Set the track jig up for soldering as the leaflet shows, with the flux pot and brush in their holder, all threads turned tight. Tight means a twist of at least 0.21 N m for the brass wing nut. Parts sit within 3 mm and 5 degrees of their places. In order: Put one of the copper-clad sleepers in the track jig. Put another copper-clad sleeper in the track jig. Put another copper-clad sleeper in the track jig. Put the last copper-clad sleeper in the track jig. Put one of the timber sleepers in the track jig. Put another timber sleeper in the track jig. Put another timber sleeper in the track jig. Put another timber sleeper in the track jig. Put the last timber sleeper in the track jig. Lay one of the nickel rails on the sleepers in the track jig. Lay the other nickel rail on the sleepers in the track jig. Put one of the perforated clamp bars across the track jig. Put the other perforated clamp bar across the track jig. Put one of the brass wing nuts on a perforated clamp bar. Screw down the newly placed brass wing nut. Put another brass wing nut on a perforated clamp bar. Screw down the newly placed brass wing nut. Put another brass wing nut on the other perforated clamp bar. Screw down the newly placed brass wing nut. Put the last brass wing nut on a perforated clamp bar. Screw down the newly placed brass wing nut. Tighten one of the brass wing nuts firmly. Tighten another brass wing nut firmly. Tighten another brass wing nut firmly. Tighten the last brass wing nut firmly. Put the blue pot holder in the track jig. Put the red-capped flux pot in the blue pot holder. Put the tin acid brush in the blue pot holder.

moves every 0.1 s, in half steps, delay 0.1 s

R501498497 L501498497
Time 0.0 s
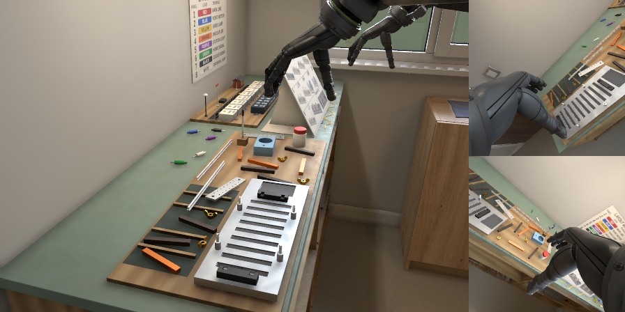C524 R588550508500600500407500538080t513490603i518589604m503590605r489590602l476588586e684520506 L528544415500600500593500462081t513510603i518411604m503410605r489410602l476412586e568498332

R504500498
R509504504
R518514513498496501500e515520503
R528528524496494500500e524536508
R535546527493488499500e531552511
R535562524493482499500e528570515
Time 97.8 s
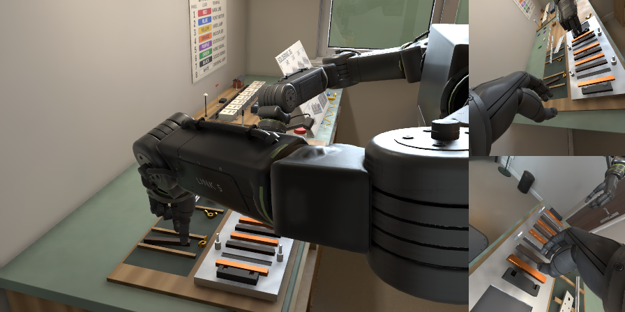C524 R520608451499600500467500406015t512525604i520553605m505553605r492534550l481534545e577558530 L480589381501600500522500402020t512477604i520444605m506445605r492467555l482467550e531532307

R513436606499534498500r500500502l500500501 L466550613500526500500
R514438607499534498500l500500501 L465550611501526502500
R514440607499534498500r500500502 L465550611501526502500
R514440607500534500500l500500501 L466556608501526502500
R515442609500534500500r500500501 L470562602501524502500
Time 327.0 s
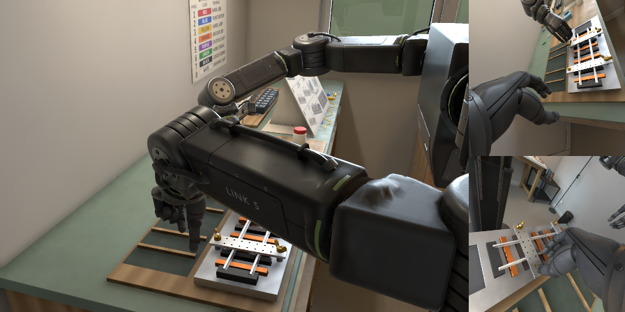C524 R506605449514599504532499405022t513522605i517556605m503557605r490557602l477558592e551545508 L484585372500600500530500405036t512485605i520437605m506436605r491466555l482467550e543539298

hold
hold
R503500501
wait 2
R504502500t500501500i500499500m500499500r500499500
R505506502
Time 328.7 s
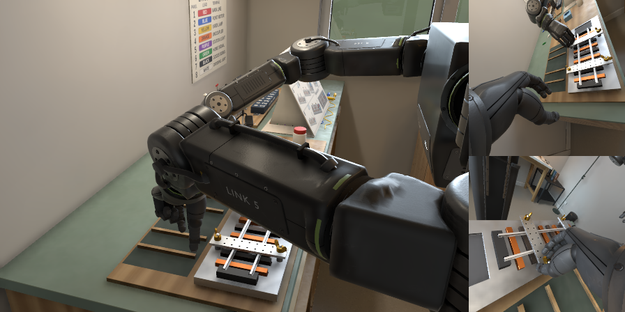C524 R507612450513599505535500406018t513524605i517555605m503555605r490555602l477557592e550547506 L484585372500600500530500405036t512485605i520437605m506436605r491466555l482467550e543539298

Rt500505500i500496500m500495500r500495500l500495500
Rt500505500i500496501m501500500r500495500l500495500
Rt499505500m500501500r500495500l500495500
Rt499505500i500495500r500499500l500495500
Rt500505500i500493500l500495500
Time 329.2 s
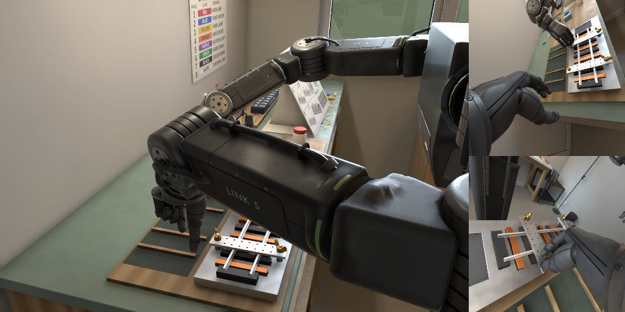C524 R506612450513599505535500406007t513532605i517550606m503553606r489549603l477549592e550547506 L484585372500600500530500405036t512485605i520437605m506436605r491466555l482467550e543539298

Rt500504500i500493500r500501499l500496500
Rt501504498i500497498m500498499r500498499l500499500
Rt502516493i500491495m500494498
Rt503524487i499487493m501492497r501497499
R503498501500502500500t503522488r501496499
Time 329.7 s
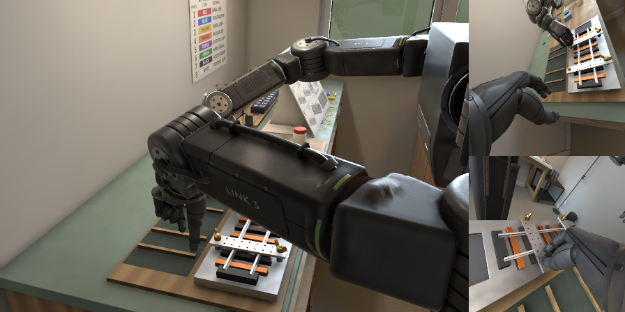C524 R507612450513599505535500406000t513536604i518546605m503552605r489549602l477545592e550547506 L484584372500600500530500405036t512485605i520437605m506436605r491466555l482467550e543539298

R502498499500516500500t503521488i499492496m501491496r501495498
R503498497500530500500t505523487i499489495m500491496r501494498
R503498497500542500500t506524485i499488494
R503498497500546500500m500491496e522490532
R503496497498548501500m500489495
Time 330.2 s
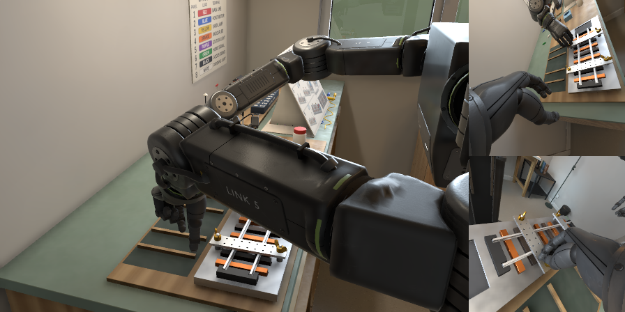C524 R507612450514599504522500403000t512543601i519539603m504551605r489548602l477545592e552547509 L484584372500600500530500405036t512485605i520437605m506436605r491466555l482467550e543539298

R503496497498548501500r501495498
R503496497498550501500
R502498495500550500500l500499500e519480524
R500498496500550500500
R500498496500548500500
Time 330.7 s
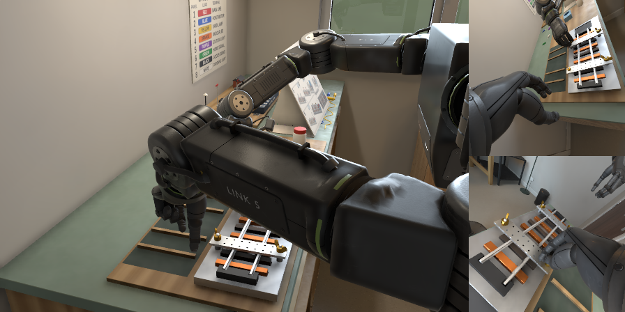C524 R507612448514599498485500401000t511542602i518539603m503551605r489548602l477545592e556545516 L484584372500600500530500405036t512485605i520437605m506436605r491466555l482467550e543539298

R498498496500548500500t506524484
R498498496500550500500e506462508
R498498496500550500500t507525484
R497498497500550500500m500490496
R497498497500550500500
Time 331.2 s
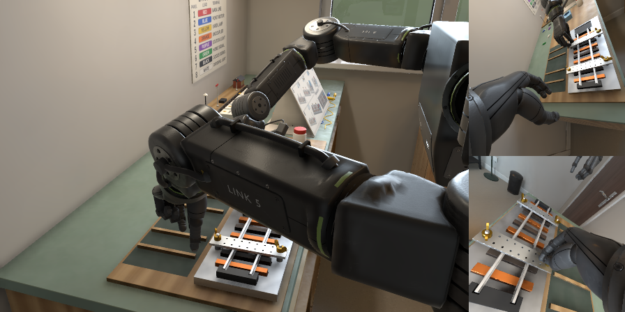C524 R507612447512599494452500412000t511541602i518538602m504551605r489550603l477544592e559538518 L484584372500600500530500405036t512485605i520437605m506436605r491466555l482467550e543538299

R497498497500550500500e489436481
R497498497500548500500e488442477
R498498496500548500500e494468487
R498498496500548500500
R498500496500550500500
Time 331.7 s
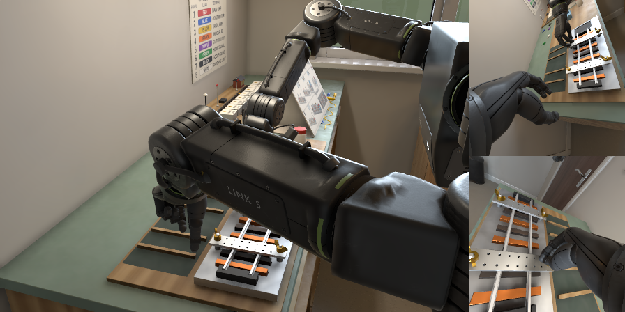C524 R507612446510599490425501433000t510540602i518537602m504552606r489551603l477544592e557527515 L484584372500600500530500405036t512485605i520437605m506436605r491466555l482467550e543539299

R496500495501550502500
R496498495501550502500t510528482r502490496
R494500496501550502500
R495500498501548502500
R497500497501536502500
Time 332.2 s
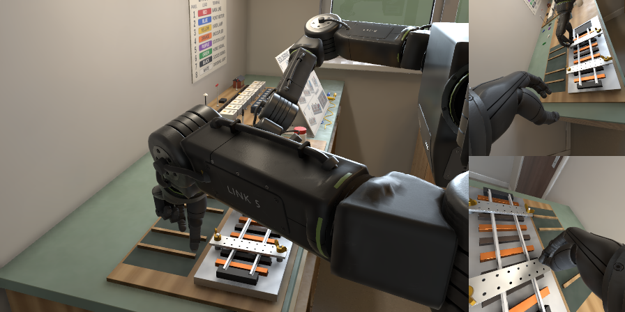C524 R507612445506599487408501462000t508538603i517535601m503553606r489554604l477544592e559536519 L484584372500600500530500405036t512485605i520437605m506436605r491466555l482467550e543539299

Rt512530481m500490495r501489496
R498500501500510500500
Rt513531481
hold
hold
R502500499500500500500t514531481
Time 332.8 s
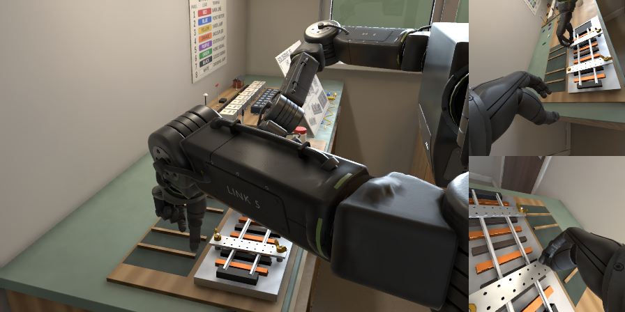C524 R506612445504599486404500473000t508538603i517534600m503553606r489555604l477544592e560540519 L484584372500600500530500405036t512485605i520437605m506436605r491466555l482467550e543539299

hold
hold
hold
Rt509520490i499497498m500493497r501493498
R500500500t502503499i500499500m500499500r500499500
Rt500499500i500501500m500501500r500501500l500501500
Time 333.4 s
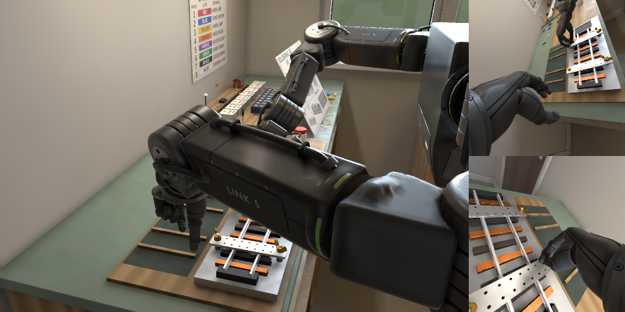C524 R507612445504599486404500473000t508538603i518534600m503554606r488555604l477544592e560540520 L484584372500600500530500405036t512485605i520437605m506436605r491466555l482467550e543539299

Rt500499500i500502500m500501500r500501500l500502500
Rt501499500i500503500m500502500r500502500l500503500
Rt501498500i500503501m500503500r500503500l500503500
Rt503490500i501510502m500507499r501506499l500510500
Rt506486500i502513503m500505499r501503499
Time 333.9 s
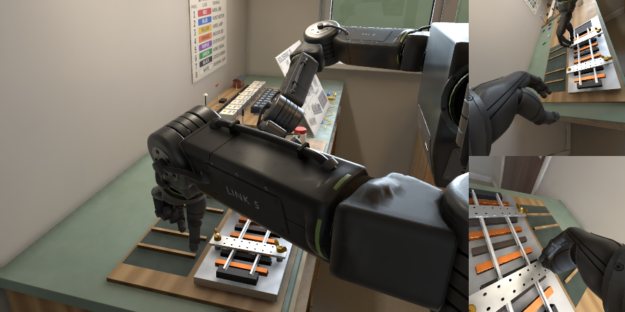C524 R506612445504599486404500473000t507534603i518537601m503557606r488559604l477548592e560540519 L484585372500600500530500405036t512485605i520437605m506436605r491466555l482467550e543539298

R503498501t505489501i500515503m500501499r501499499l500508500
Rt503495501i499511503m500498500r500495499l500504500
Rm500496500
hold
Ri500501500
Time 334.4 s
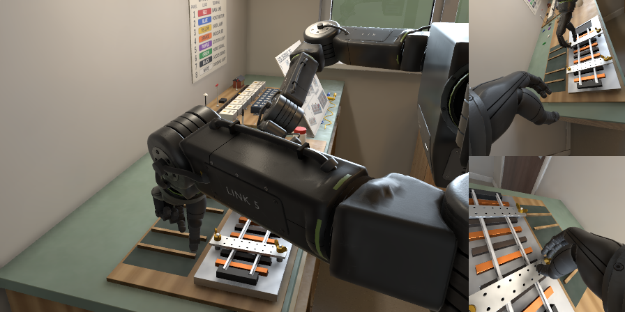C524 R506612445504599486404500473021t512522604i518555605m503558605r489557602l476557592e560540519 L484584372500600500530500405036t512485605i520437605m506436605r491466555l482467550e543539298

Ri500501500m500499500
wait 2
R501480502501502502500
R501458506
R508432529503498501500
R521418558503492501500e553432542
R535420596503486503500e588428562
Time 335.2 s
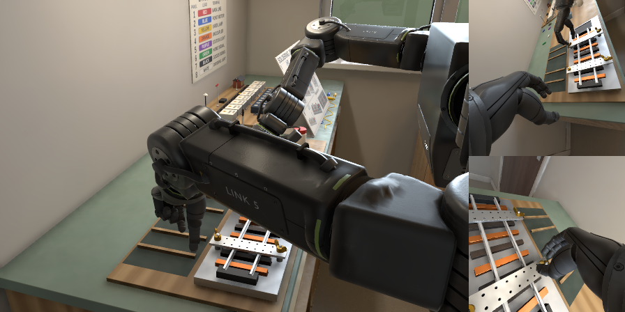C524 R506606446503599487404500473021t512522604i518556605m503556605r489557602l476558592e561537521 L484585372500600500530500405036t512485605i520437605m506436605r491466555l482467550e543539298

R546430626506482504500e615434570
R552442645506478504500
R553448653508478503500
R554450655506478504500e653502556
R554452655508478503500e653526547
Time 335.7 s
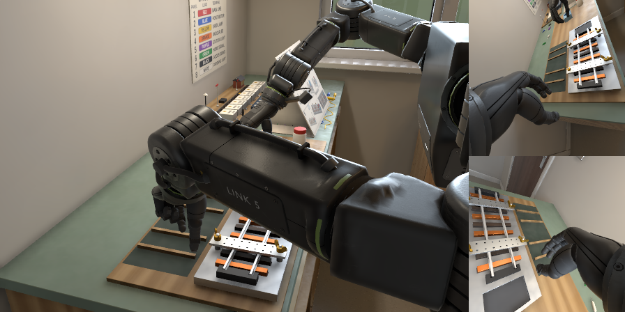C524 R514593471502600491408499462021t512522604i518556605m503556605r489557602l476558592e584524535 L484584372500600500530500405036t512485605i520437605m506436605r491466555l482467550e543539298

R555454657507476501500e641538533
R557456656507476501500e621536517
R555458653507476501500
R552466645507478501500
R545486624507480501500
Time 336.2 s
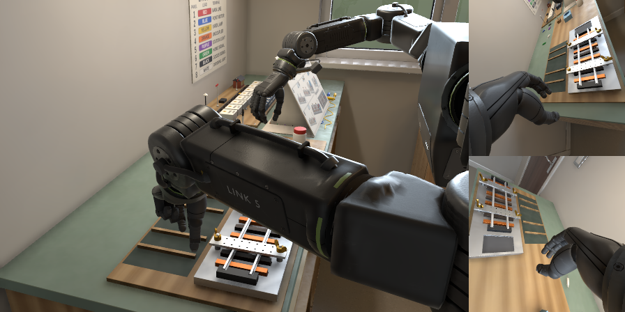C524 R525583503500600497415499448021t512522604i518556605m503556605r489557602l476558592e613531542 L484584372500600500530500405036t512485605i520437605m506436605r491466555l482467550e543539299

R536508598504484500500
R524522561
R514524533
R506516513
R503508503502500499500
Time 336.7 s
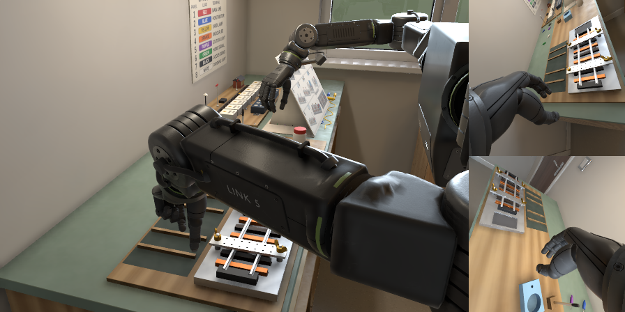C524 R531584522500600499421499439021t512522604i518556605m503556605r489557602l476558592e622535541 L484584372500600500530500405036t512485605i520437605m506436605r491466555l482467550e543539299

hold
hold
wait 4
R501498497
hold
hold
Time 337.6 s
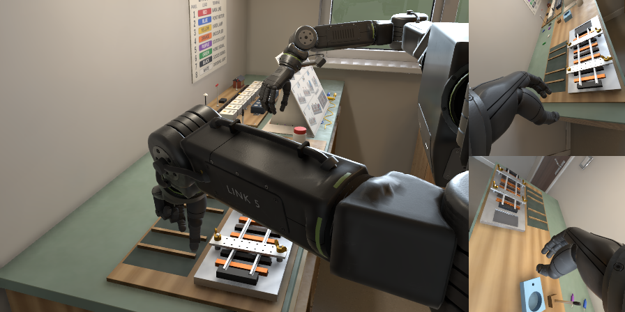C524 R531585522500600500421500439021t512522604i518556605m503556605r489557602l476558592e622535541 L484584372500600500530500405036t512485605i520437605m506436605r491466555l482467550e543539299

hold
B500499500
B499492500
B498478500
B496463500
B495453500
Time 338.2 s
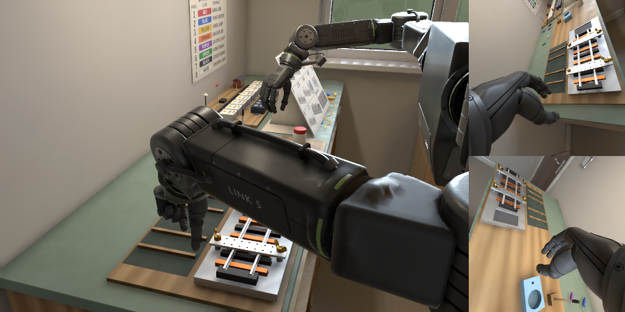C524 R532584524501600501421501439021t512522604i518556605m503556605r489557602l476558592e624535545 L485585374500600500530500405036t512485605i520437605m506436605r491466555l482467550e544539302

B495448500
B495450501
B496457501
B497469500
B499484500
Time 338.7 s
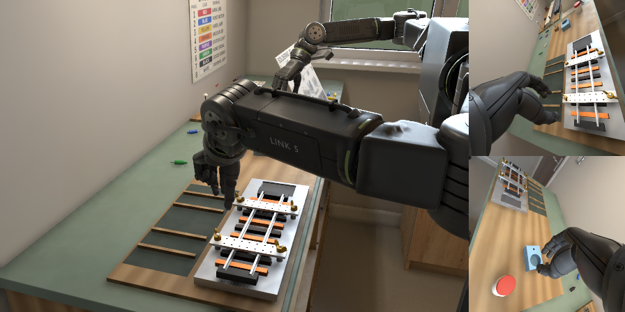C524 R543585551500600499421500439021t512522604i518556605m503556605r489557602l476558592e633535569 L497584401500600499530499405036t512485605i520437605m506436605r491466555l482467550e555539326

hold
B500500500
B499499500
B499497500
B500495500
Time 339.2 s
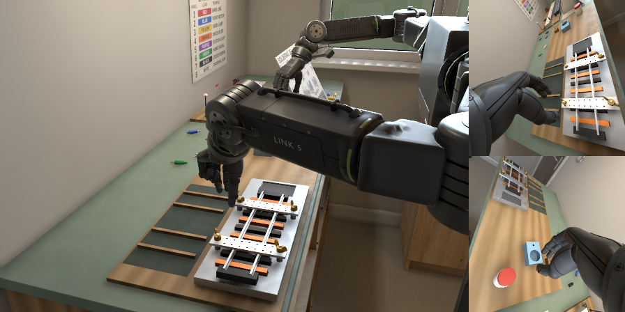C524 R544585552500600500421500439021t512522604i518556605m503556605r489557602l476558592e635535573 L497585403500600500530500405036t512485605i520437605m506436605r491466555l482467550e556539330

B500494500
B499494500
B499494500
B499493500
B499491500
